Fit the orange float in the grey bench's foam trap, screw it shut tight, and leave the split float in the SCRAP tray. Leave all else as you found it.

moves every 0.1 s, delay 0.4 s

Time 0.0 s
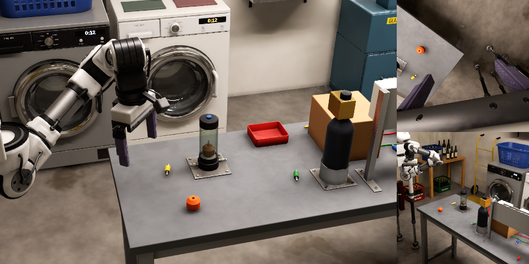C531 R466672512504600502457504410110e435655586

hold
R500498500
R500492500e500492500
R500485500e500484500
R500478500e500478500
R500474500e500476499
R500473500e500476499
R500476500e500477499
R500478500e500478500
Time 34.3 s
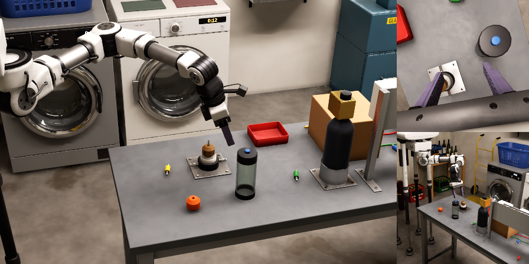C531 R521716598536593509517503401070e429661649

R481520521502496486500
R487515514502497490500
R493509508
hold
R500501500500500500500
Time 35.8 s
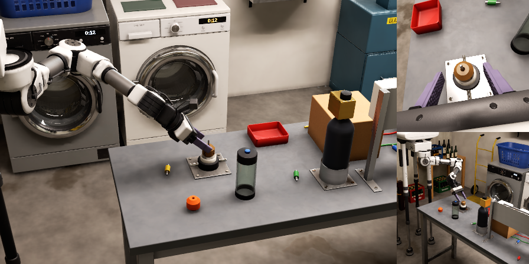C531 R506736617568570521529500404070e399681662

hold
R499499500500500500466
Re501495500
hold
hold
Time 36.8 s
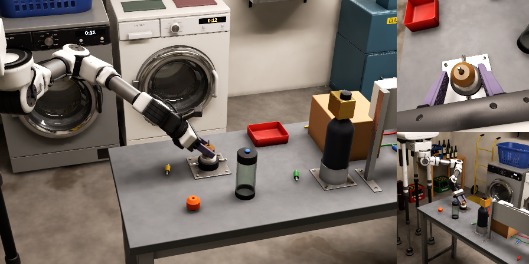C531 R509742618568570521530500404046e401684661

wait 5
R500487500500500500505
R500473500
R500462501
R502458502
R509462507e503475501
R517472514501498500500e507478500
R529491522500498500500e513491497
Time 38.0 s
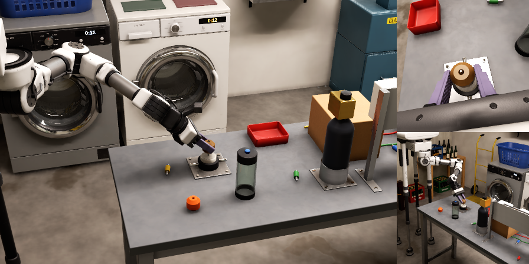C531 R509737618568570521529500404039e400681662

R538508529500497499500e517503495
R541517533500497499500e520511493
R541519534500497500500e521513492
R541519534500497500500e524512490
R541519533501497500500e527510488
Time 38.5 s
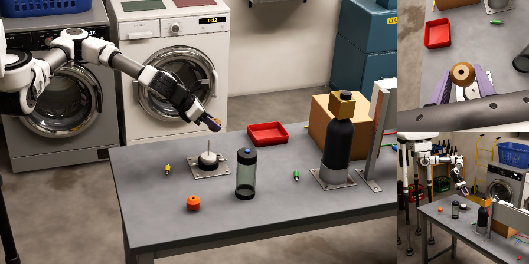C531 R516721624567570522531500405039e403671662

R542518533501497500500e528509486
R541519533500497500500e531512483
R540519533500497499500e532511481
R538517531
R530514524501498500500
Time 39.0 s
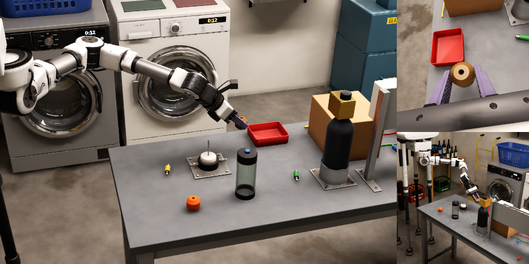C531 R538730641566570526536500407039e416676657

R522510517
R512506509
hold
hold
hold
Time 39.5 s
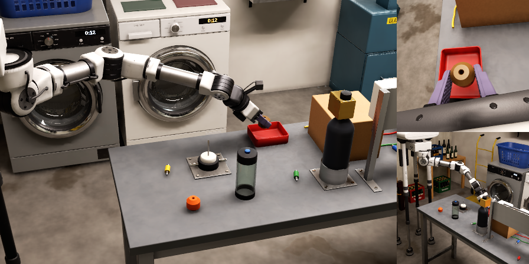C531 R558738657565570529540500409039e431681647

hold
hold
hold
hold
R500510500
R500519499
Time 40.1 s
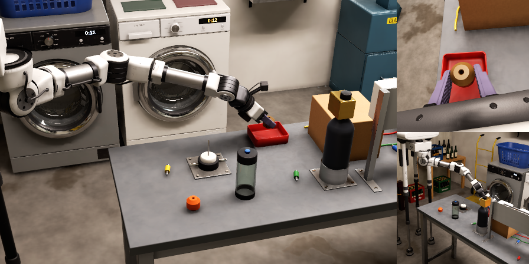C531 R561740659565570529541500409039e434682644

R500524499
R501523500
R500519500
R500513500500500500510
R499507500
hold
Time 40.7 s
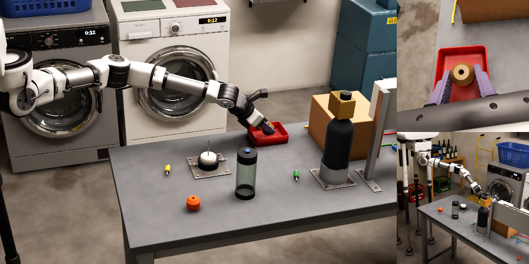C531 R561747659565570529541500409039e435685643

R500503500
hold
hold
hold
hold
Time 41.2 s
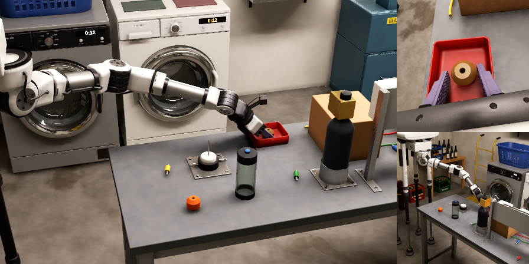C531 R561752659565570529541500409049e435689642

R497488499
R494475497500500500521
R488465490500501500500
R482465481500503500500
R475476470500506500500
R471488461499509500500e474491518
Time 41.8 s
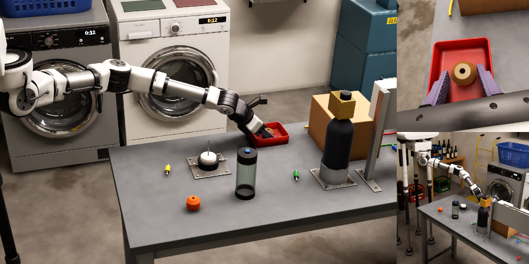C531 R560751659565570529541500409049e435688642

R469496455499510500500e474493516
R468497455500511500500
R468498455500511500500
R468498455500510500500
R468500454499510500500
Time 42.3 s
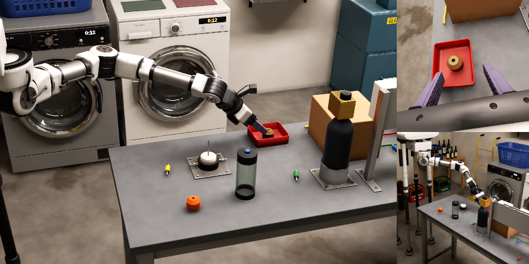C531 R550737647567570524533500406070e424681652

R468501454499510500500e486499506
R468501455500511500500e488498505
R468502455500511501500
R468503455500510501500
R468504455500510500500
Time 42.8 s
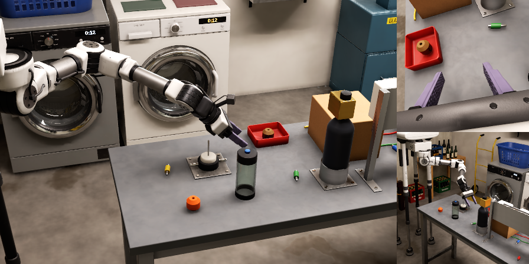C531 R533736623571570511516500401070e413680657

R468504455500510500500
R468505455499510500500e498504500
R468506455499510500500e500506499
R468506456500511500500
R469506457500510501500
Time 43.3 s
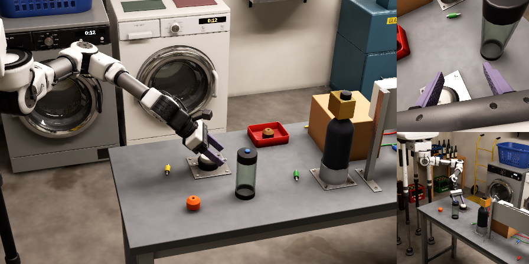C531 R516737599572570498497500400070e408682659

R471506460500509501500
R476505467500508500500e507508495
R483504477500506500500e505503498
R491502488
R497501496
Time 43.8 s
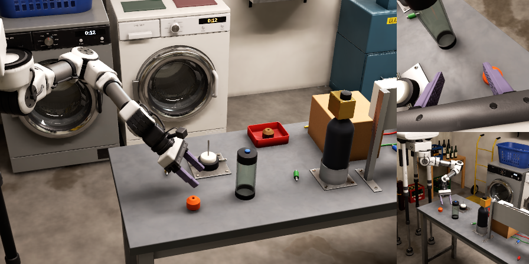C531 R499740576570570485479500402070e408686659

hold
R500500500
R501501500
R505507500
R509515499
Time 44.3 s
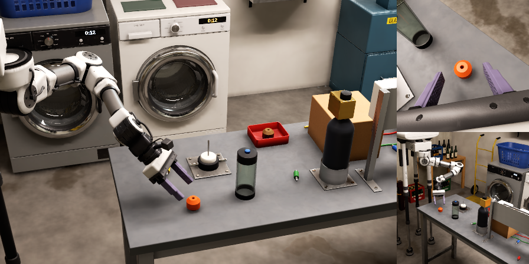C531 R491741566568570479470500404070e410689657

R511520499
R511521498
R510519498
R508515498
R504508499
hold
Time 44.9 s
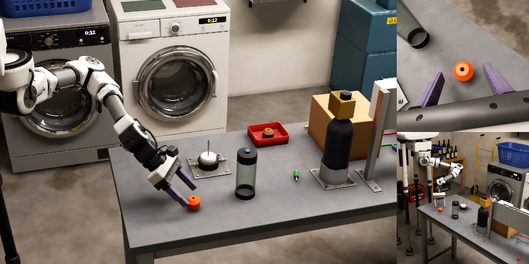C531 R495748565568570479470500404070e412693655

R500500500
R500500500500500500466
hold
hold
hold
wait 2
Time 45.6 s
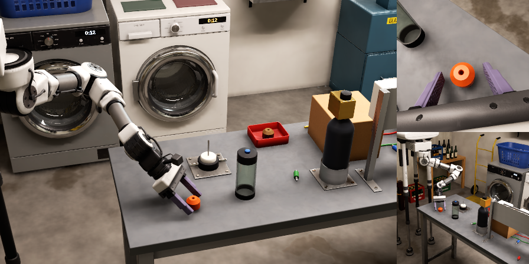C531 R498753565568570479470500404070e413697653

hold
hold
R500488501500500500495e503489502
R501476504500499500500e503481505
R504469515500495500500e498477508
R506468528500491501500
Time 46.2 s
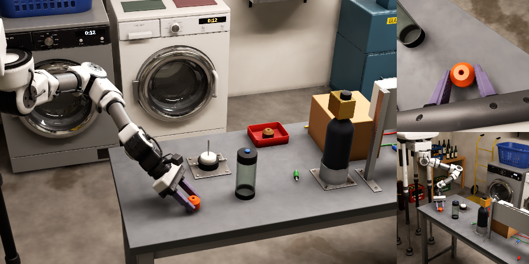C531 R498753565568570479470500404040e413697653

R509470539500488501500
R510474544500486501500
R511478548500484500500e484486508
R511479549500484500500e485486507
R511481550501484500500e486486507
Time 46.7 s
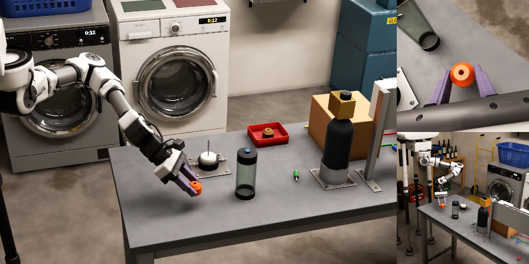C531 R499741571569570484477500403039e412688656

R510483550501483500500e489488505
R510485549500484499500
R510488546500485499500
R508491538500488499500
R506494527500491500500
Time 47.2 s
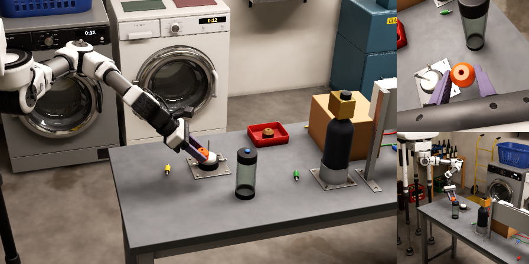C531 R505729596570571503504500400039e404680661

R503497514501495500500
hold
hold
hold
R500506499
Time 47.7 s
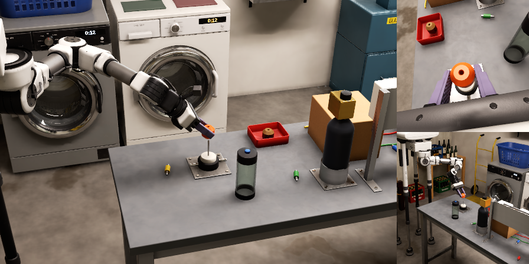C531 R509723617568570520528499404039e400678662

R500512498
R500515499
R500515500e500507499
R500517500e500508499
R500520500e499511499
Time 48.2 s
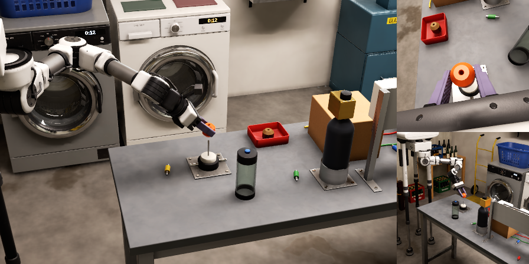C531 R509724618568570521530500404039e400678662

R500524500e499514498
R500525500e499514498
R499521499
R500515499500500500521
R500508500
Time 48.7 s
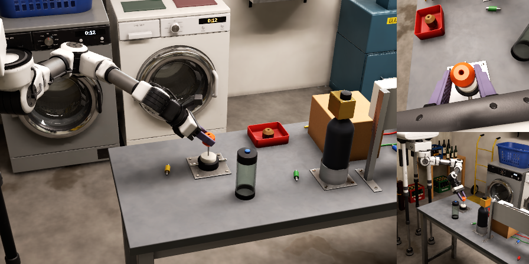C531 R509733618568570521530500404039e400683662

hold
hold
hold
hold
hold
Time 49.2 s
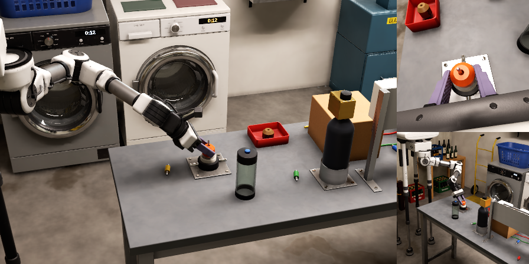C531 R509742618568570521530500404039e400689661

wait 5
R497487500
R495472498499500500530
R497461492499501503500e505471504
R502458486499502508500
R512463480498504513500
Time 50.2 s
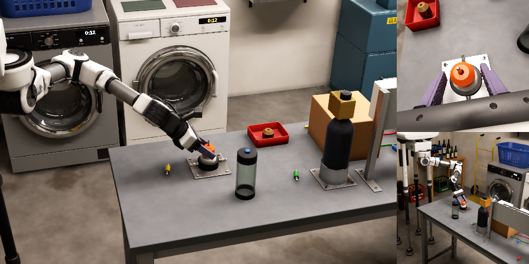C531 R509742618568570521530500404060e400689661

R519471475497505516500
R523477472497506518500
R523481471497506519500
R523485472497506518500
R523488472496505518500
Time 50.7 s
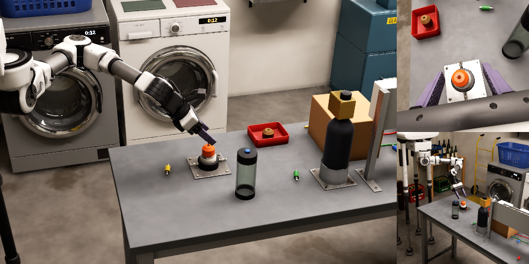C531 R510724613561577518527501404076e406674661

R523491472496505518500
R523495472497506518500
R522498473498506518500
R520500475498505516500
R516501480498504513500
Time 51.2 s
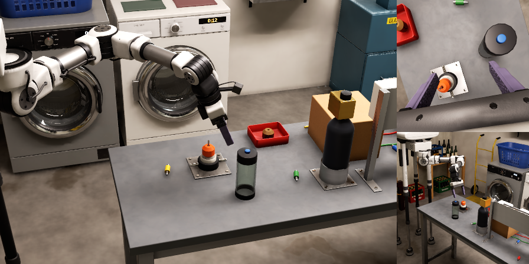C531 R522714598534594508516502401090e431663648

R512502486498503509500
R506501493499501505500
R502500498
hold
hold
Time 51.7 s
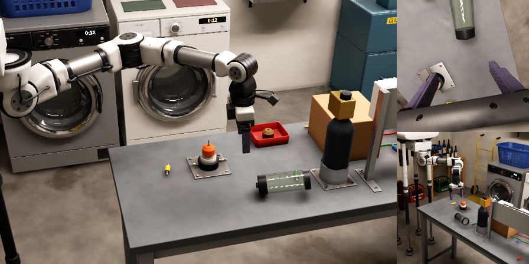C531 R533713584504600501506501400090e452661626

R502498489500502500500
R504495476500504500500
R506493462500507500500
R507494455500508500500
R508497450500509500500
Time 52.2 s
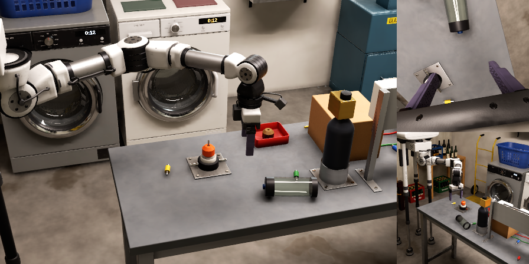C531 R534713582500600500505500400090e454662622

R508500449500509500500
R508503450500509499500
R507506454500508499500
R505507463500506500500
R504506473500504500500
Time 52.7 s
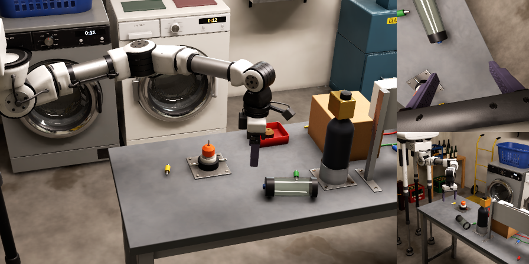C531 R538710563500600500493500400090e461660609

R503503486
R501501496500501500500
hold
hold
R502504506499499496500
